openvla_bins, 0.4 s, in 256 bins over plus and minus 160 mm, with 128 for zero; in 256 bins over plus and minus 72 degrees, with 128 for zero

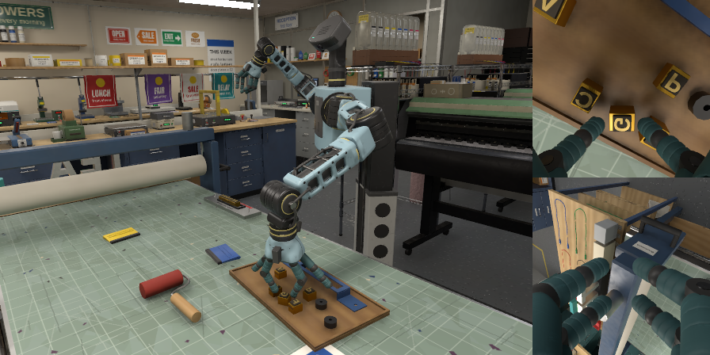R -112 -418 1794, -50 74 45, 65 66 -38, 18, tips 19 -17 131, 19 17 131, -19 17 131, -19 -17 131. L 49 248 882, 8 92 38, 90 10 -43, 112, tips 19 92 115, 19 -92 115, -19 -23 132, -19 23 132. Base. Camera 514, -3 -97 -26

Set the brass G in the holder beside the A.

128 128 128 128 128 128 41 128 128 128 128 128 128 128 128 128 128 128 128 128 132 129 128 128 128 255 128 128 128 128 128 128 128 128 128 128 128 128 128 128 128
